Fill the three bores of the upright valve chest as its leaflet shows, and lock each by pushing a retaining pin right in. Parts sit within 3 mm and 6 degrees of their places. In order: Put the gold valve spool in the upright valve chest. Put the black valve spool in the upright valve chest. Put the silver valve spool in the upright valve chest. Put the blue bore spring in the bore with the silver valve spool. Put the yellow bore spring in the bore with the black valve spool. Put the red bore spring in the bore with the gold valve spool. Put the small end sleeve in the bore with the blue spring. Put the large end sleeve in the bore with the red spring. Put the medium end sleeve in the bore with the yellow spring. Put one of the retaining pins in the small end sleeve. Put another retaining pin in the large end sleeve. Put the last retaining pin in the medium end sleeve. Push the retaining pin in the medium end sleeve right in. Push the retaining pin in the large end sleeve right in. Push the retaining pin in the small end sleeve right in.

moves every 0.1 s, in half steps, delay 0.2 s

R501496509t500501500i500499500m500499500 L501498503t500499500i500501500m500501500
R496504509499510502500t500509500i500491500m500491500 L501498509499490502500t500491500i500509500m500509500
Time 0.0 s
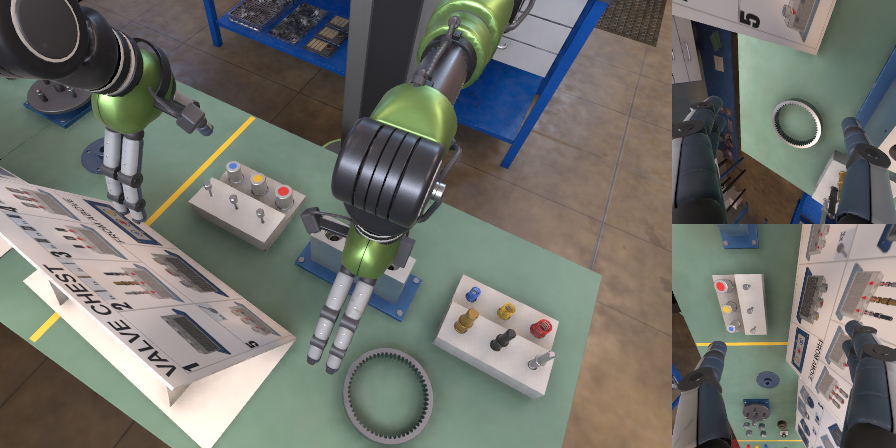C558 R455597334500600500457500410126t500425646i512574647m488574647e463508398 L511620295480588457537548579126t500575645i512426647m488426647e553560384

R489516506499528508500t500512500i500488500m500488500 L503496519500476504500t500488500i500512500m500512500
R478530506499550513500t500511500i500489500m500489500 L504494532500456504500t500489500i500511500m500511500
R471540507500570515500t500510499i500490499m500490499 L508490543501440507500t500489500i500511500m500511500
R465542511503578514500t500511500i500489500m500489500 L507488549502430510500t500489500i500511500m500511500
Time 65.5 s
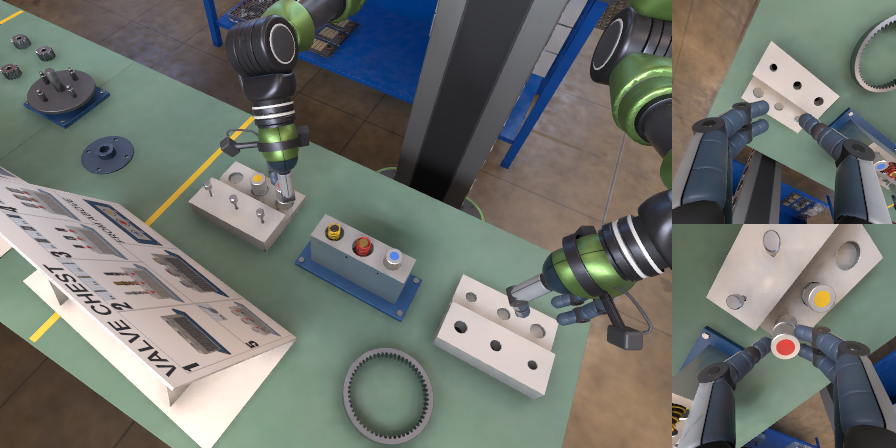C558 R487636359499600503473497596024t500479646i512519647m488521646e523585451 L574620298503600499400503499033t500525646i512476647m488476647e614582380

R586420417
R591428409
R596432408
R596436408
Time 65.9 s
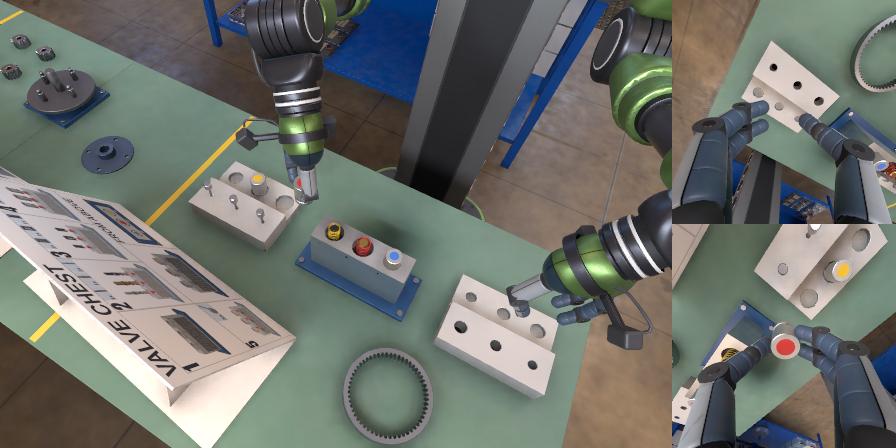C558 R499623347499600503473497596024t500479645i512519647m488521646e521584443 L574620298503600499400503499033t500525646i512476647m488476647e614582380

R593452409
R589472414
R566504437
R543528462
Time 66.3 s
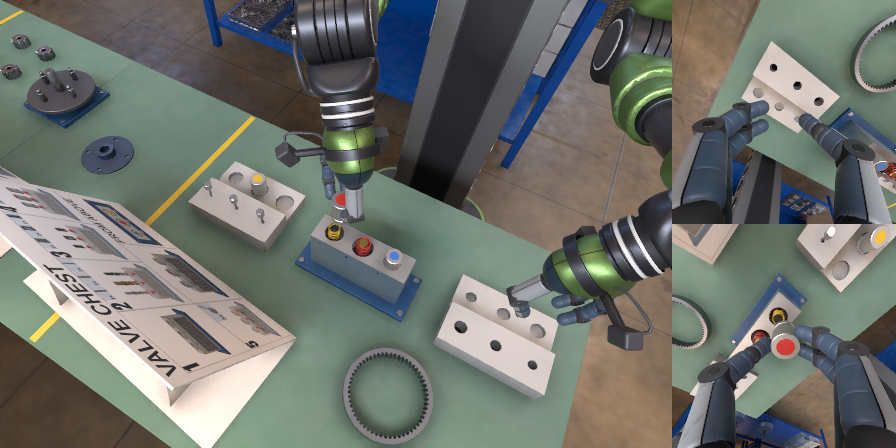C558 R512615334499600504473496596024t500479645i512519647m488521646e521582433 L574620298503600499400503499033t500525646i512476647m488476647e614582380

R520530484
R506520496
hold
hold
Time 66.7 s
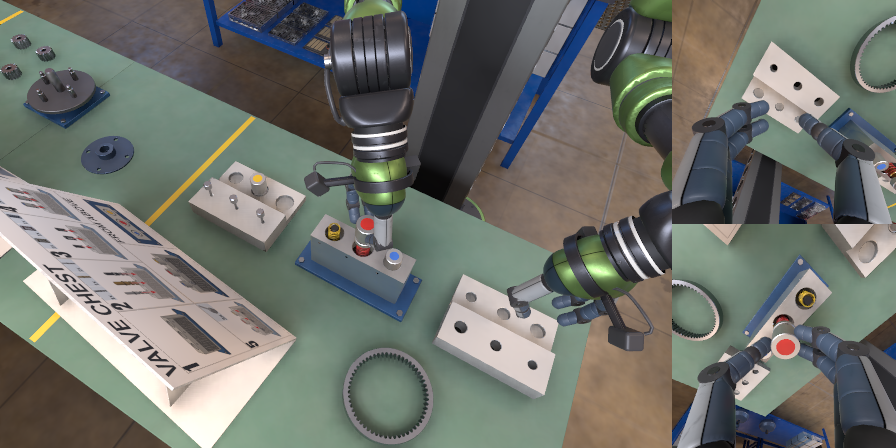C558 R519619327499600503474496596024t500479645i512519647m488521646e522580426 L575620298503600499400503499033t500525646i512476647m488476647e614582380

R501500503498500499500
hold
hold
hold
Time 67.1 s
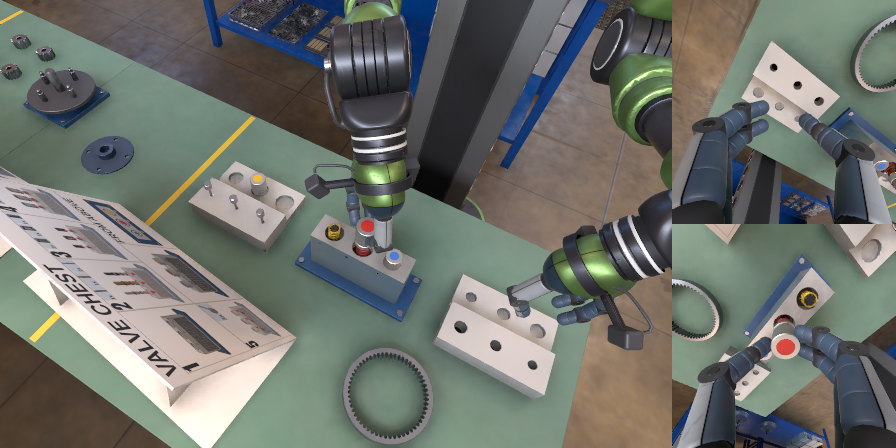C558 R519619327499600503473497596024t500479645i512519647m488521646e522580427 L575620298503600499400503499033t500525646i512476647m488476647e614582380

R498512504
R498528504
R498542506
R498546504
R498544504
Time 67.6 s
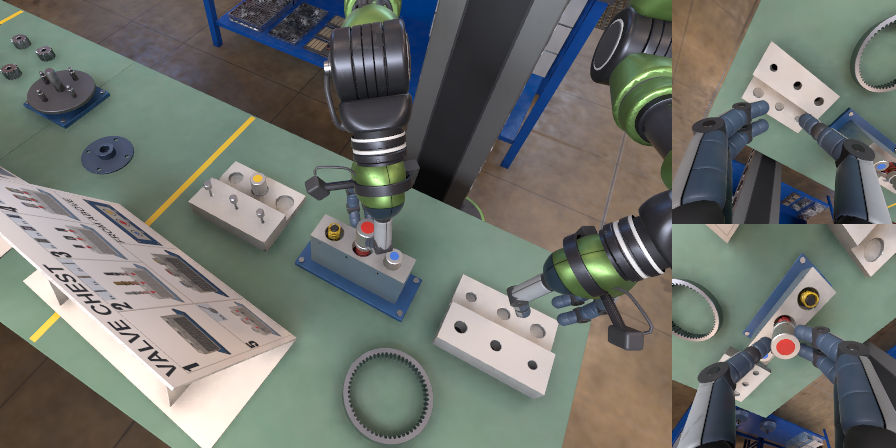C558 R519621327500600503473497596024t500479645i512519647m488521646e522580427 L575620298503600499400503499033t500525646i512476647m488476647e614582380

R501538503
hold
R501512503
hold
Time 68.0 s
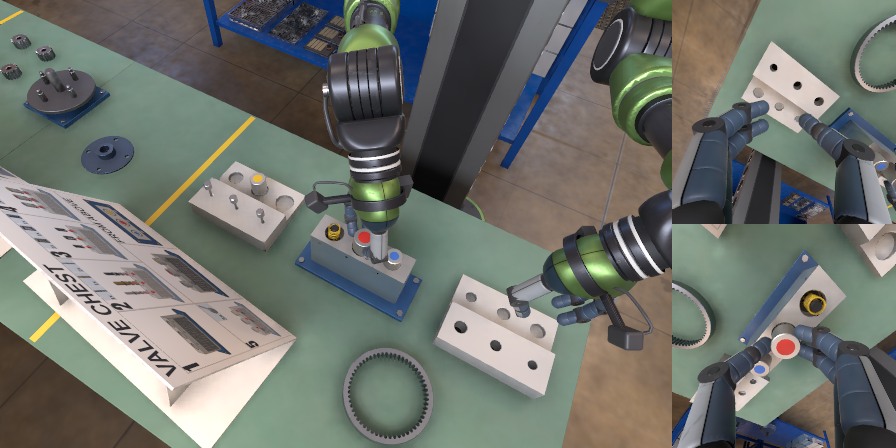C558 R519628327499600503473497596024t500479645i512519647m488520646e522581428 L575620298503600499400503499033t500525646i512476647m488476647e614582380

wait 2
R501500503t500503499i500497499m500498500
R501502503t500501500i500500501m500500501
Rt500498500i500502500m500502500
Rt500497500i500503500m500503500
Rt500496500i500504499m500504499
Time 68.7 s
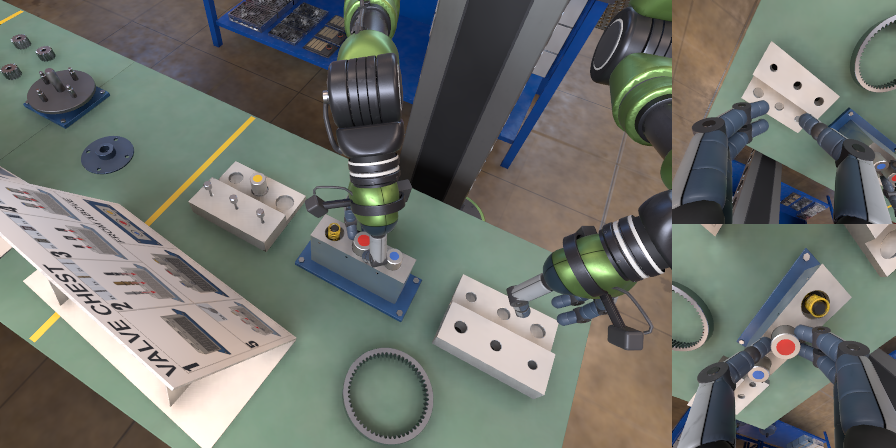C558 R519630327499600503473497596026t500478646i512521648m488522647e522581429 L575620298503600499400503499033t500525646i512476647m488476647e614582380

Rt500495500i500506500m500504500
Rt500495500i500504500
R499494502t500496500
R497468503t500497500
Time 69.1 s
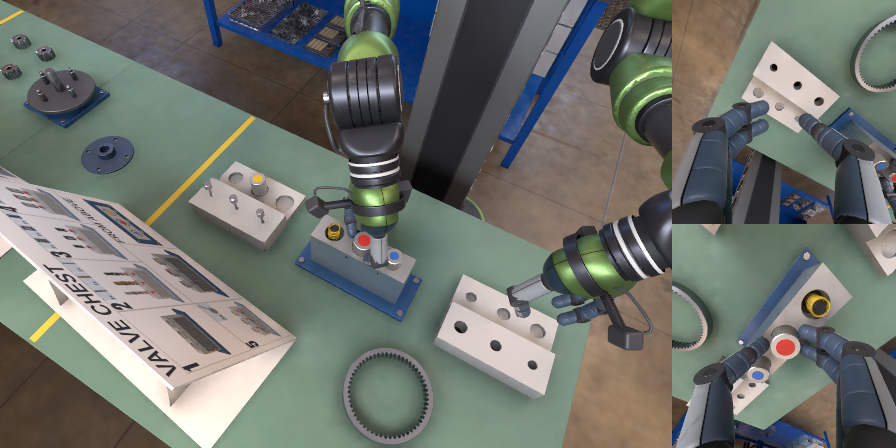C558 R519630327500600503473497596035t500473646i512526647m488525647e523581429 L575620298503600499400503499033t500525646i512476647m488476647e614582380

R492440509t500499500
R468430530t500501500
R441442555
R416478579
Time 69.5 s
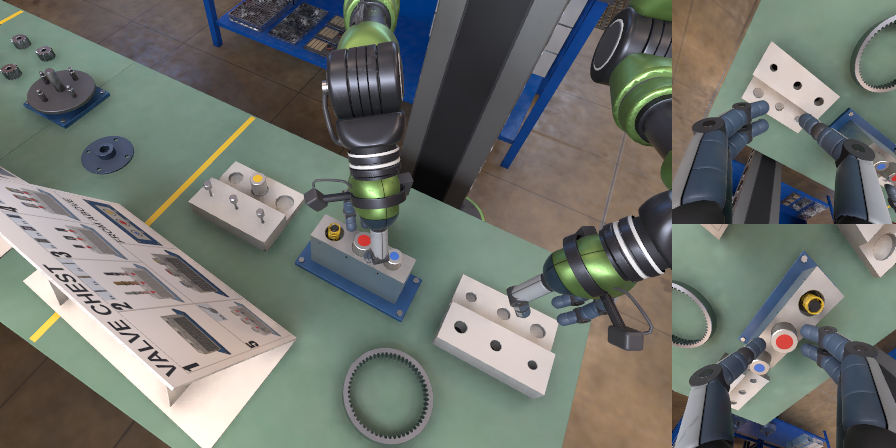C558 R517623328499600502473498596038t500471646i512526647m488526647e522581429 L575620298503600499400503499033t500525646i512476647m488476647e614582380

R402512593
R396538597
R393550598502500501500
R393554598
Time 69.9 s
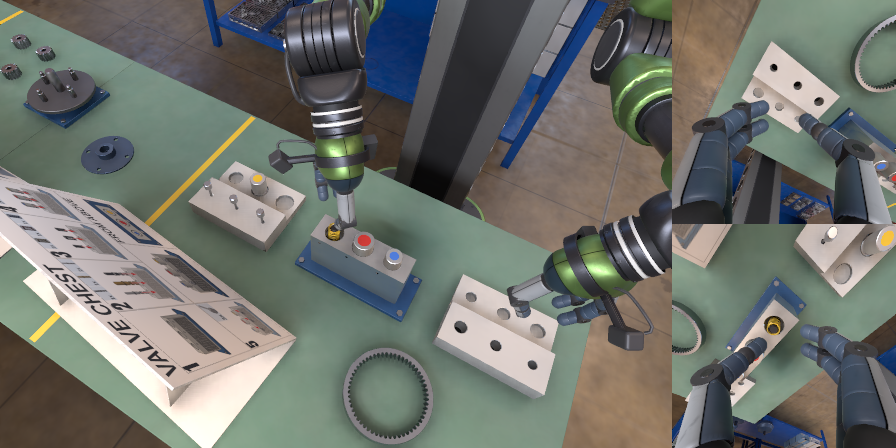C558 R505621339500600502473498596037t500472646i512526647m488526647e521583436 L575620298503600499400503499033t500525646i512476647m488476647e614582380

R395554599
R396556597
R399560594
R413564580
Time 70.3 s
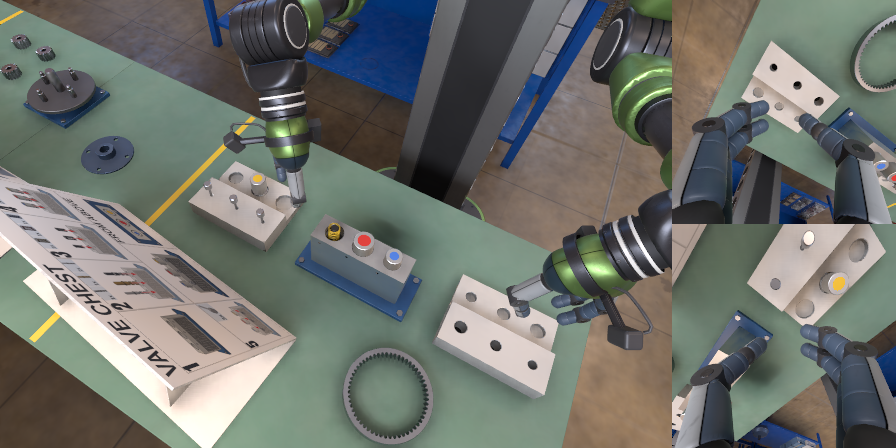C558 R486631356500600503473497596037t500472646i512526647m488526647e521584448 L574620298503600499400503499033t500525646i512476647m488476647e614582380

R431566564
R458562543
R476552525
R491534511
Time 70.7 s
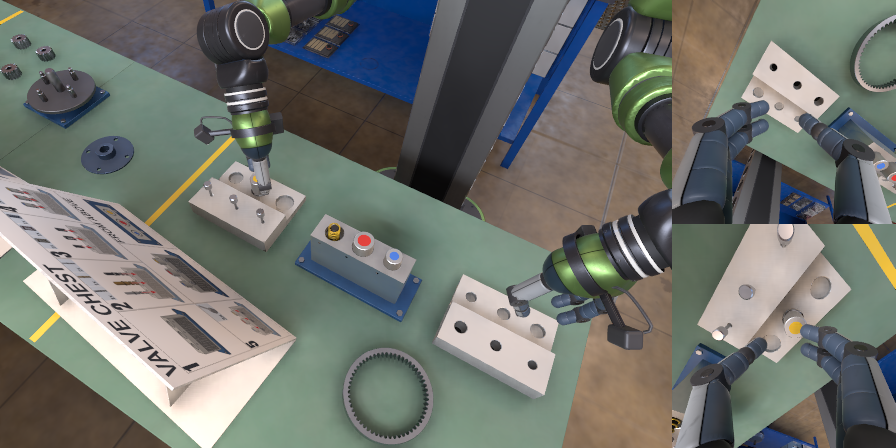C558 R475640366500600503473497596037t500472646i512526647m488526647e522585451 L574620298503600499400503499033t500525646i512476647m488476647e614582380

hold
hold
hold
hold
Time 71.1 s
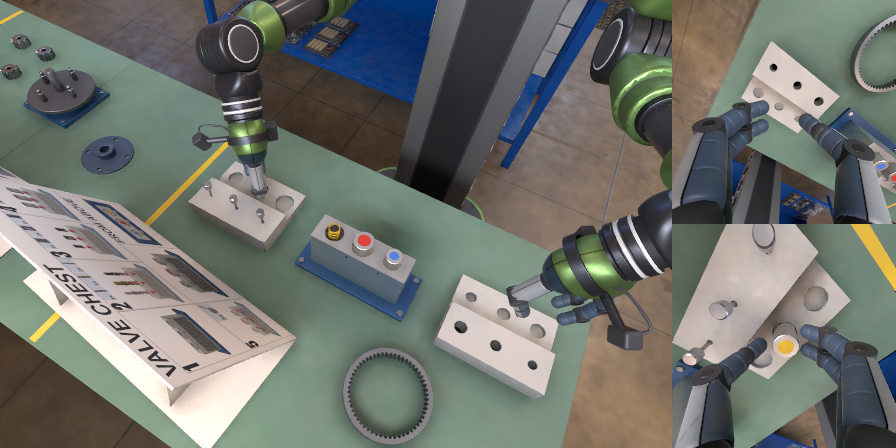C558 R473646368500600503473497596037t500472646i512526647m488526647e522585451 L574620298503600499400503499033t500525646i512476647m488476647e614582380

Rt500505500i500494500m500495500
hold
Rt500505500i500494500m500495500
Rt500505500i500494500m500495500
Rt500505500i500494500m500495500
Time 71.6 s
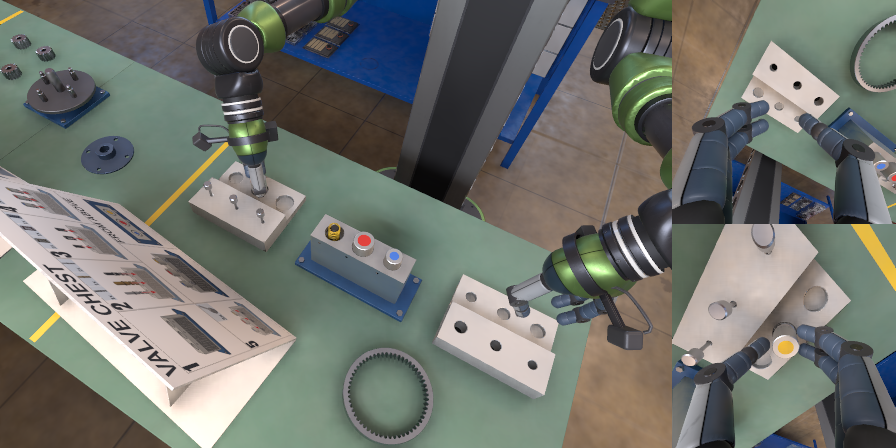C558 R473646368499600503473497596028t500476646i512522647m488522647e522585451 L574620298503600499400503499033t500525646i512476647m488476647e614582380

Rt500505500i500494500m500495500
Rt500502499i500498499m500499499
Rt500505498i500496498m500497498
Rt500506497m500496498
Rt500506498i500495498m500495499
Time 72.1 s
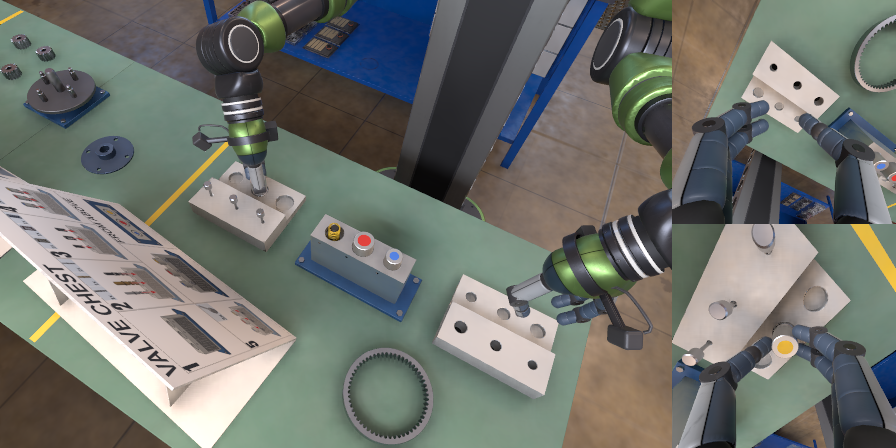C558 R473646368499600503473497596022t500479646i512518647m488519647e522585451 L574620298503600499400503499033t500525646i512476647m488476647e614582380

R502486501
R504466500
R513442490
R525424476
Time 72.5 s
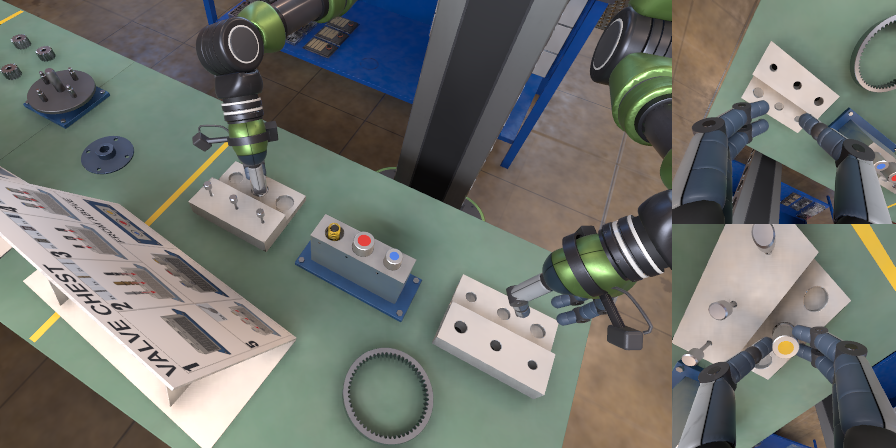C558 R473646368499600503473497596021t500480645i512518647m488519647e522585451 L574620298503600499400503499033t500525646i512476647m488476647e614582380

R545416456
R564420436
R581430422
R589438414
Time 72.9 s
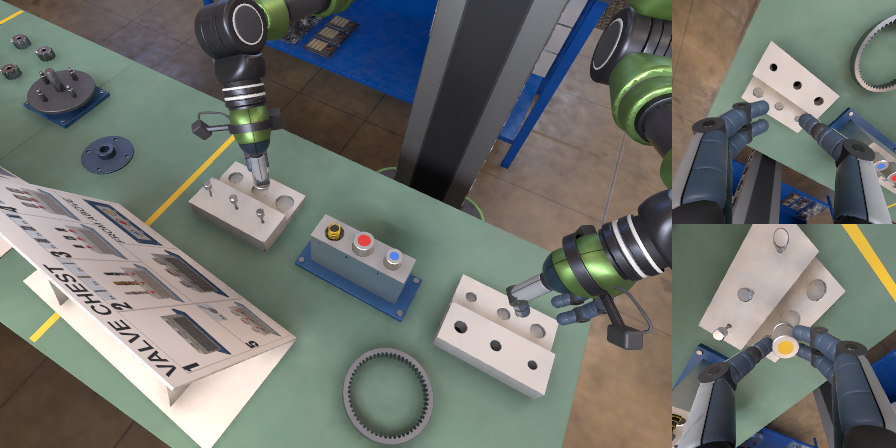C558 R477634364499600503473497596021t500480645i512517647m488519647e521585450 L574620298503600499400503499033t500525646i512476647m488476647e614582380

R592442411
R594444412
R592448411
R589452414497502501500
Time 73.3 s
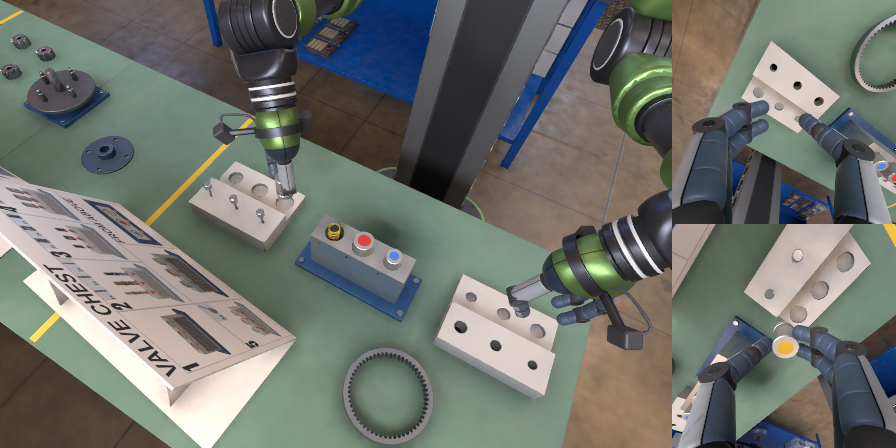C558 R489625352499600504474496596021t500480645i512517647m488519647e520584445 L574620298503600499400503499033t500525646i512476647m488476647e614582380

R578468425
R561492443
R541506465
R520510483
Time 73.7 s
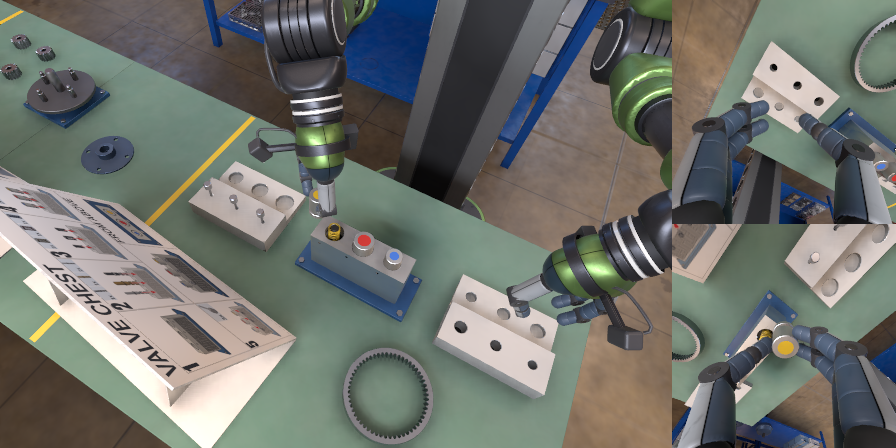C558 R503618338498600503474497597021t500480645i512517647m488519647e520582435 L574620298503600499400503499033t500525646i512476647m488476647e614582380

hold
hold
hold
hold
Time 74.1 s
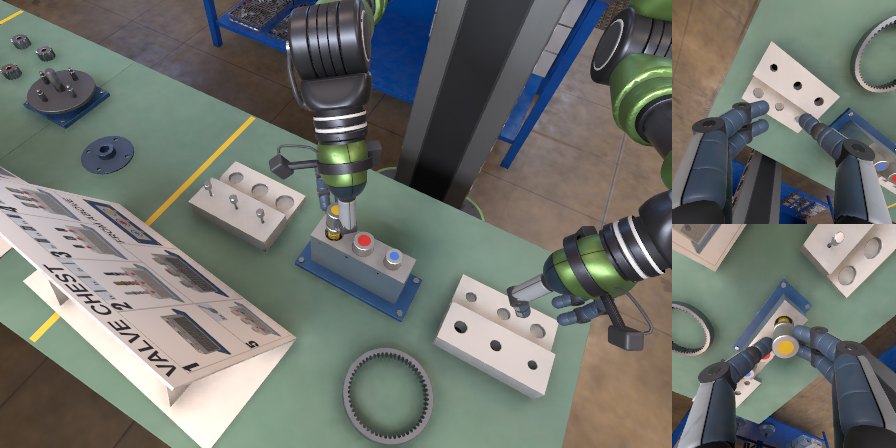C558 R508619333498600503474497597021t500480645i512517647m488519647e520582432 L575620298503600499400503499033t500525646i512476647m488476647e614582380

R498514504501500498500
R498528506500500496500
R498542506
R498546504
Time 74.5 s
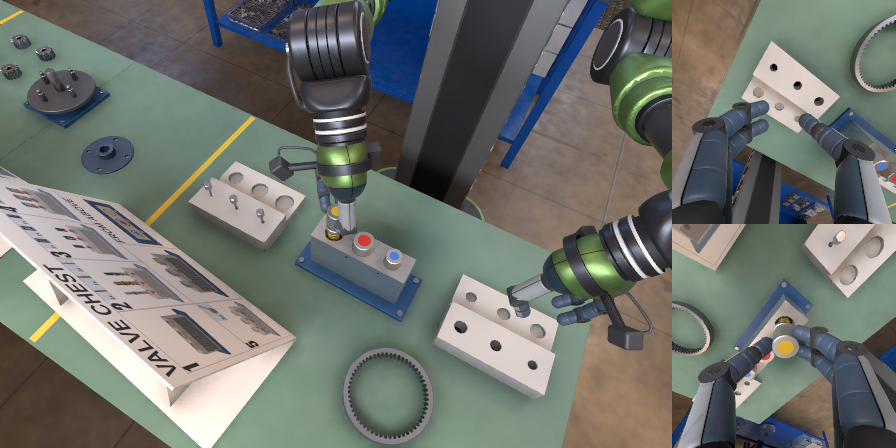C558 R508621333499600503474497597021t500480645i512517647m488519647e520582432 L575620298503600499400503499033t500525646i512476647m488476647e614582380

R498544504
R501536503
R501524503
hold
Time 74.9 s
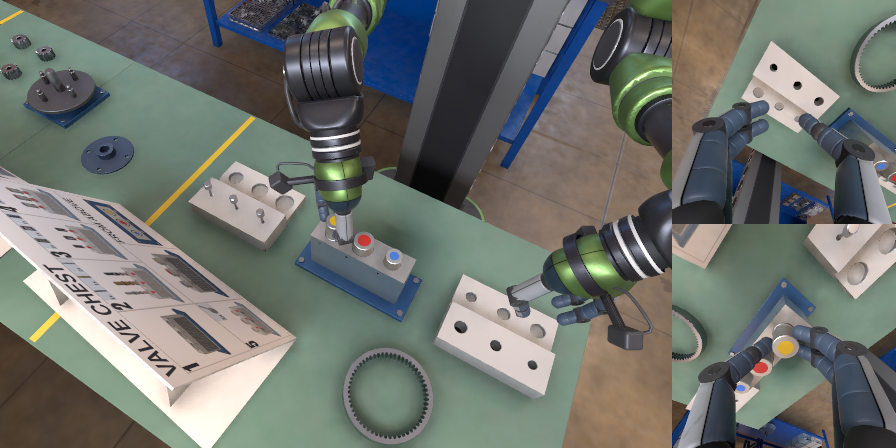C558 R508628334500600503474497597021t500480645i512517647m488519647e520582433 L574620298503600499400503499033t500525646i512476647m488476647e614582380

hold
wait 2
R499500502t500503499i500497499m500496499
Rt500501500i500499500m500499500
Rt500499500i500501500m500501500
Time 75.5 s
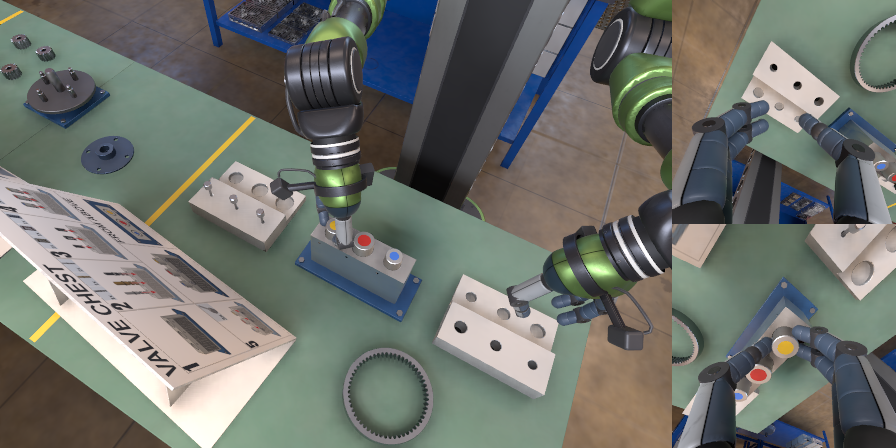C558 R508629334500600503474498597021t500480645i512517647m488519647e520582433 L575620298503600499400503499033t500525646i512476647m488476647e614582380

R501500503t500498500i500503500m500503500
Rt500497500i500504500m500504500
Rt500496500i500506500m500505500
hold
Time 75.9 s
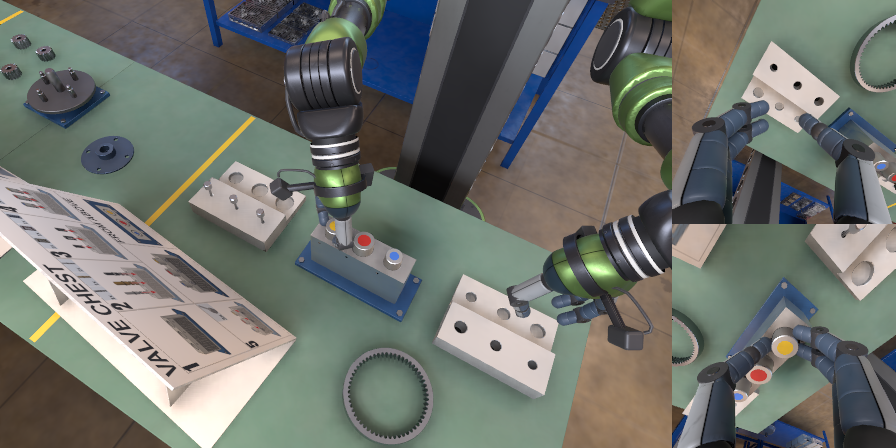C558 R508630333500600503474498597024t500478645i512519647m488520647e520582433 L575620298503600499400503499033t500525646i512476647m488476647e614582380

R499494502500498500500
R494470504500494500500t500499500
R486446507500488500500
R470442513501476503500
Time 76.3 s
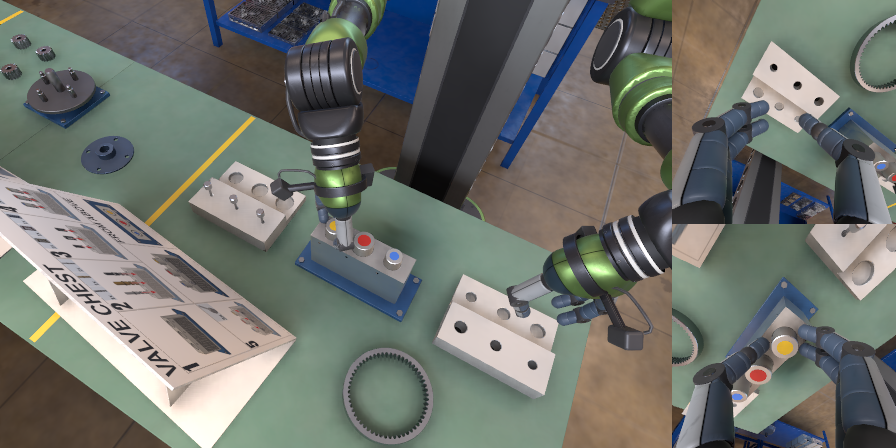C558 R508630334500600503474497597032t500475645i512524647m488524647e520582433 L575620298503600499400503499033t500525646i512476647m488476647e614582380

R456458522501464503500
R447484527503454503500
R442506529502450501500
R439522531504448502500
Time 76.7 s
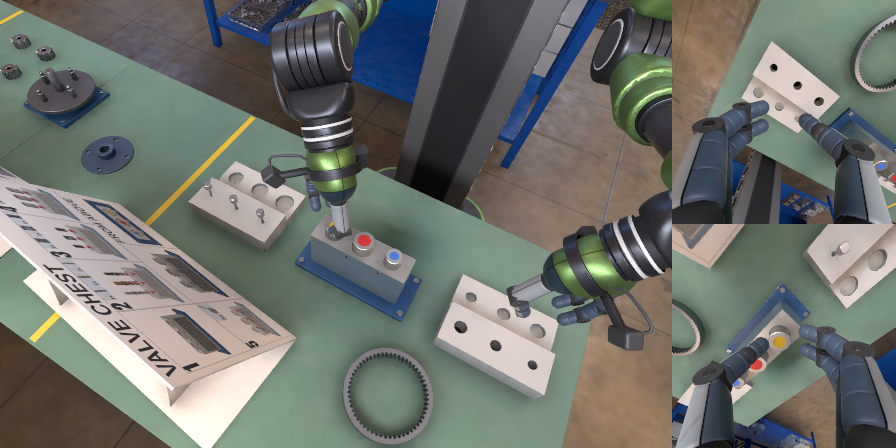C558 R503622336499600503461497592033t500474645i512525647m488525647e518582432 L575620298503600499400503499033t500525646i512476647m488476647e614582380

R437530530502448501500
R437534530501448503500
R440534529501448503500
R439538531501448503500
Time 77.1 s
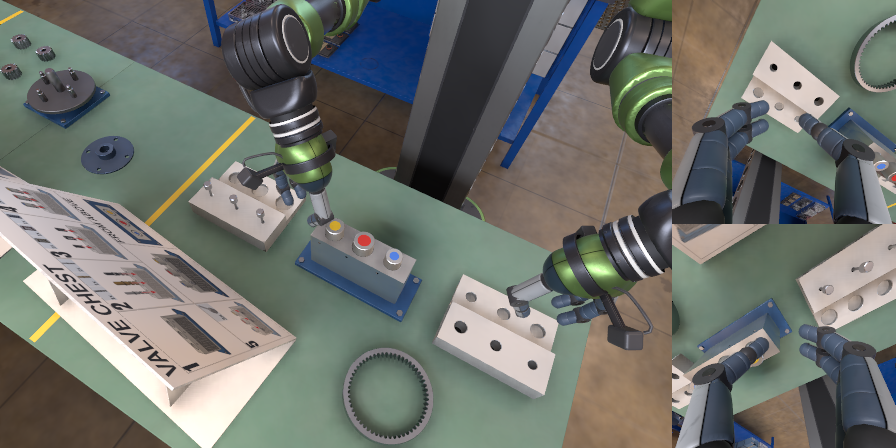C558 R493625340497600504437495578033t500474645i512525647m488525647e515581431 L574620298503600499400503499033t500525646i512476647m488476647e614582380

R442542529503448503500
R445546527504452502500
R453550523502458501500
R466550518502470501500
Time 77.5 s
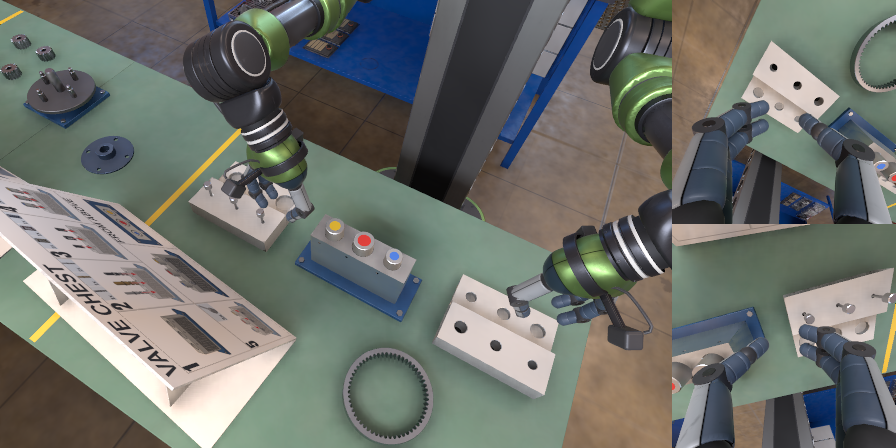C558 R485631344495600503420494559033t500474645i512525647m488525647e512580430 L574620298503600499400503499033t500525646i512476647m488476647e614582380

R480544511
R491530507
R496516505499496502500
hold
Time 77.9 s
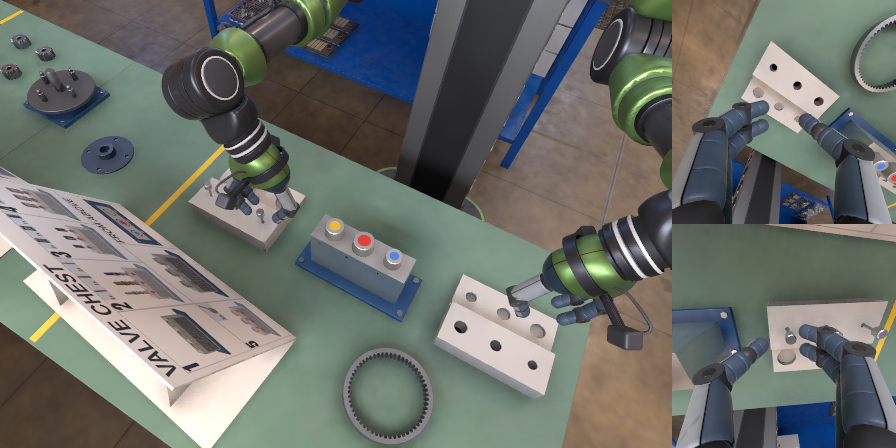C558 R478639347493600504410493543033t500474645i512525647m488525647e509579428 L574620298503600499400503499033t500525646i512476647m488476647e614582380

R501500503
R501498503500500500500
hold
Rt500505500i500494500m500494500
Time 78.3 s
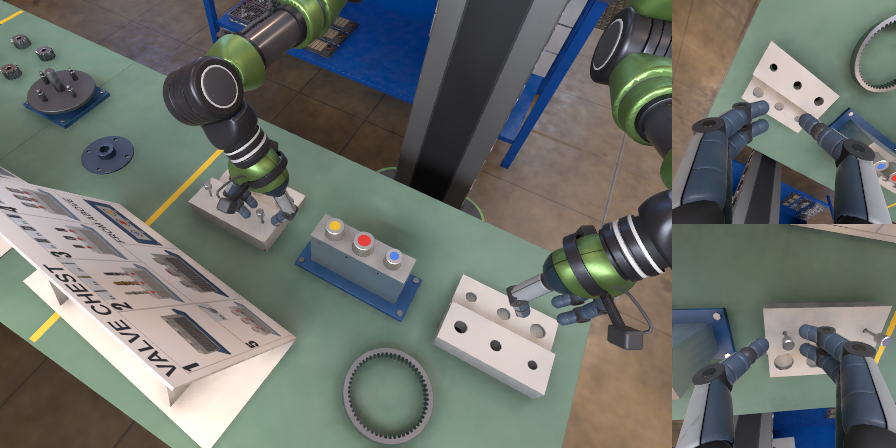C558 R478641347493600503409492541033t500474645i512525647m488525647e509579428 L574620298503600499400503499033t500525646i512476647m488476647e614582380

hold
Rt500505500i500494500m500494500
Rt500505500i500494500m500494500
Rt500505500i500494500m500494500
Rt500505500i500494500m500494500
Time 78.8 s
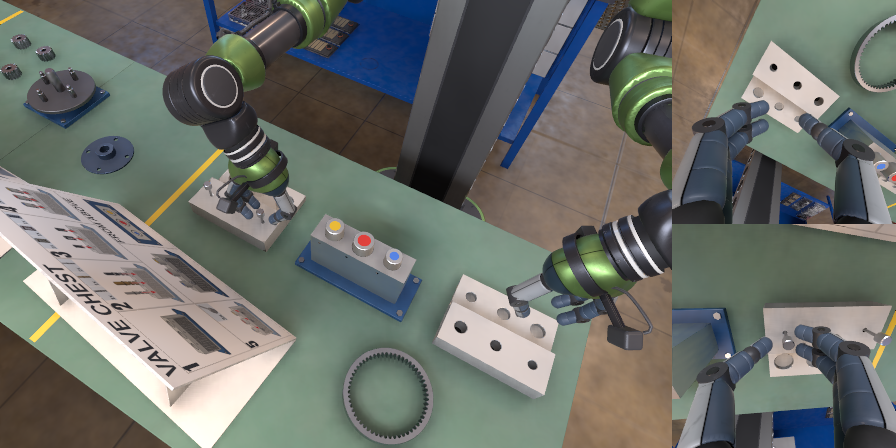C558 R478641347493600503409492542022t500480645i512519647m488519647e509579427 L574620298503600499400503499033t500525646i512476647m488476647e614582380

Rt500505500i500494500m500494500
Rt500505500i500494500m500494500
Rt500505500i500494500m500494500
Rt500505500i500494500m500494500
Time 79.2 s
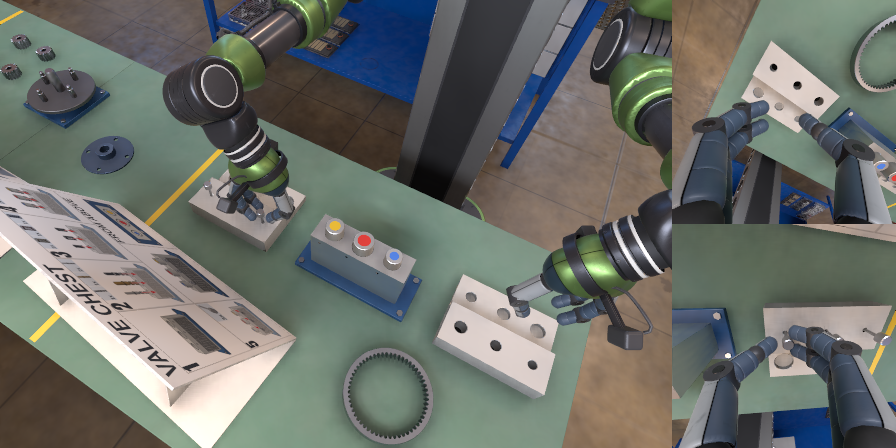C558 R478640347493600503409492542009t500486645i512512647m488512647e509579427 L574620298503600499400503499033t500525646i512476647m488476647e614582380

Rt500501499i500498499m500498499
Rt500503498i500497498m500497498
R501488503m500498498
R501466503t500505499i500496499m500497499
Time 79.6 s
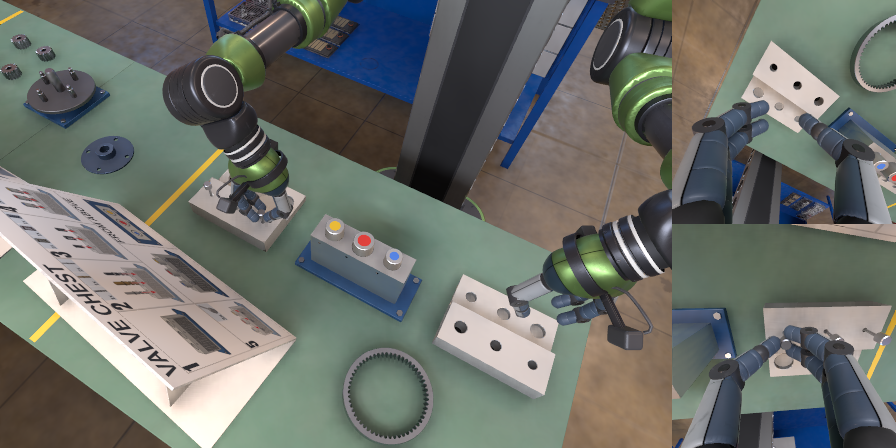C558 R478640347493600503409492542003t500488646i512509648m488508648e509579427 L574620298503600499400503499033t500525646i512476647m488476647e614582380

R506442502499498502500i500496499m500496499
R513424506499494508500
R534426512495484522500
R558442523492470538500
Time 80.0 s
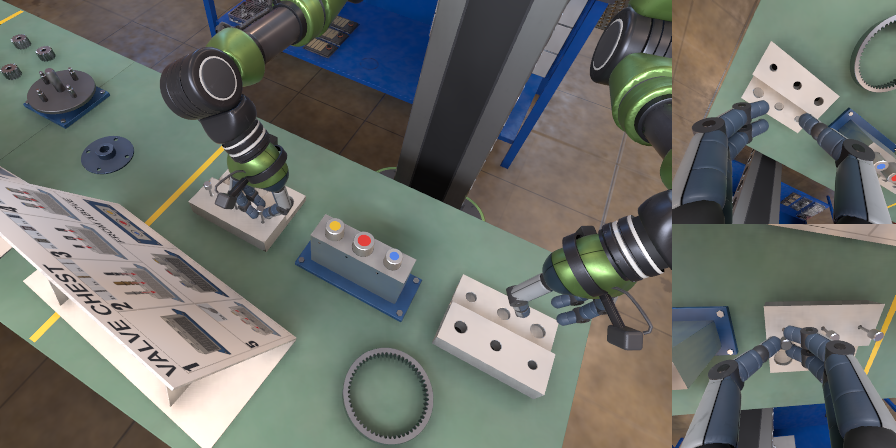C558 R478635347492600503409492541002t500489646i512508647m488508647e509579428 L574620298503600499400503499033t500525646i512476647m488476647e614582380

R580464532488460554500
R590484539487454562500
R592496544485452565500
R590504545485450565500
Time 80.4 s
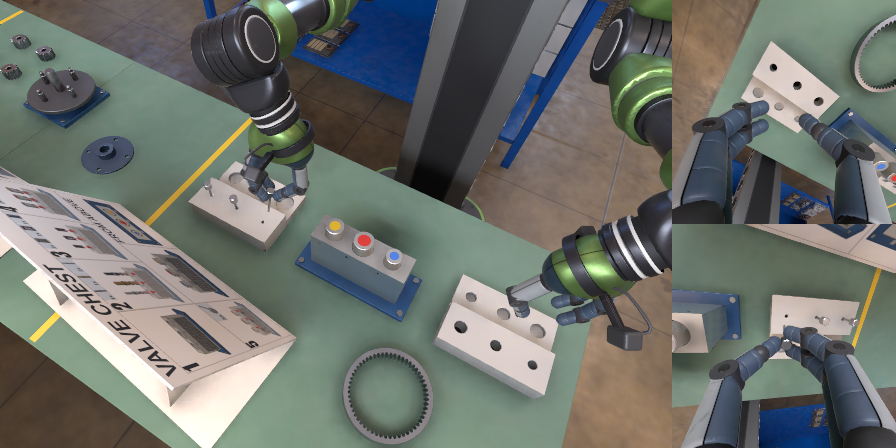C558 R486627350472596496407474528002t500489646i512508647m488508647e519583439 L574620298503600499400503499033t500525646i512476647m488476647e614582380

R588510544485450565500
R584514542485450565500
R583518540485450565500
R583520535485448565500
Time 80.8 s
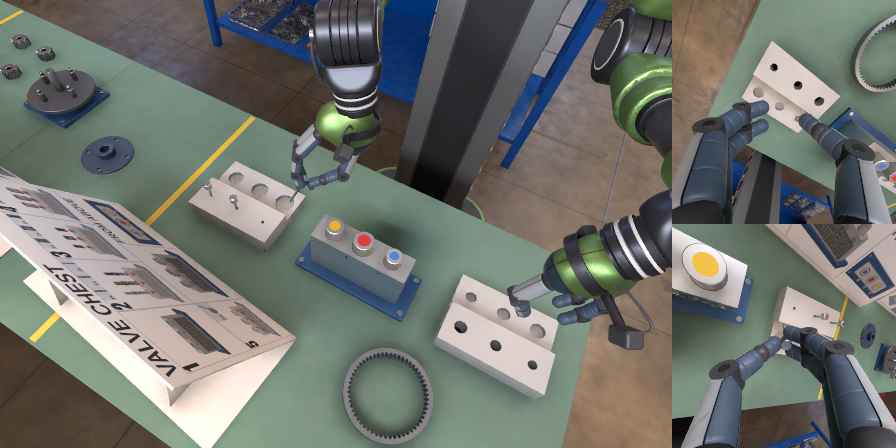C558 R498627355446582480416447509002t500489646i512508647m488508647e525585453 L575620298503600499400503499033t500525646i512476647m488476647e614582380

R585522530485448565500
R586526524485448565500
R589526512483450565500
R591528500483450565500
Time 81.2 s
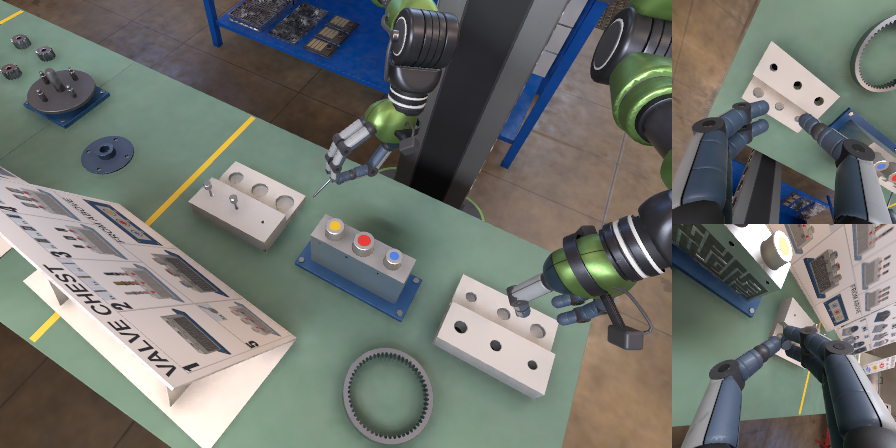C558 R511629360430557457440421494002t500489646i512508647m488508647e523584468 L575620298503600499400503499033t500525646i512476647m488476647e614582380

R595530486484448563500
R600530475486448564500
R595530467486450564500
R586526461487452562500
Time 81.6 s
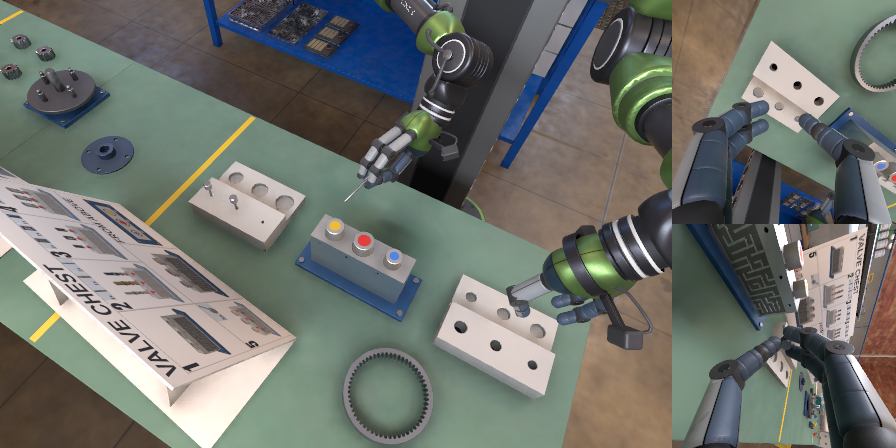C558 R525633360429526434474404490002t500489646i512508647m488508647e518584468 L574620298503600499400503499033t500525646i512476647m488476647e614582380

R565522456489460552500
R536514452491470535500
R511508455496482520500
R497502466
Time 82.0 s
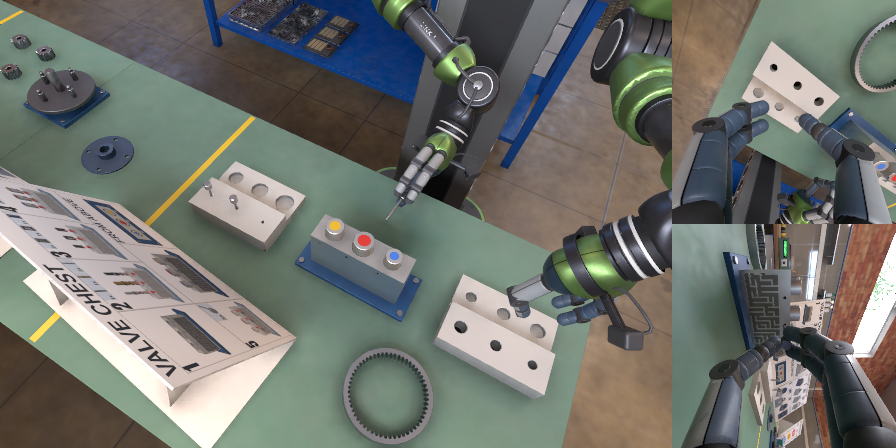C558 R539637354445499417510401495002t500489646i512508647m488508647e522585460 L575620298503600499400503499033t500525646i512476647m488476647e614582380

R493500482
hold
hold
hold
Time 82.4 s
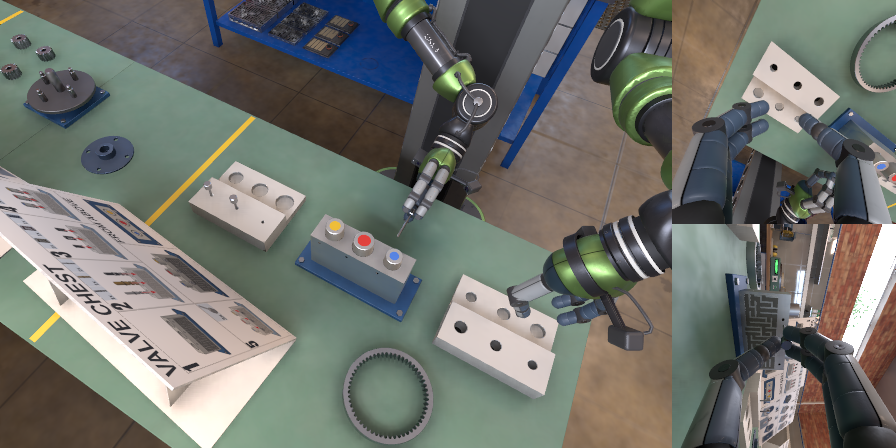C558 R541638347452493413519402498002t500489646i512508647m488508647e524585457 L575620298503600499400503499033t500525646i512476647m488476647e614582380

hold
R492498488503500499500
R485496474503500497500
R482494466
R482496471
